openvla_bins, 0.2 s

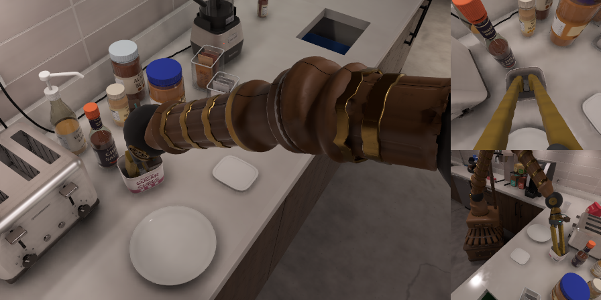R -220 42 998, -26 24 93, 86 -39 34, 15. Camera 833, 1 -65 -76

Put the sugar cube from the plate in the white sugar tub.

128 128 129 128 128 128 55
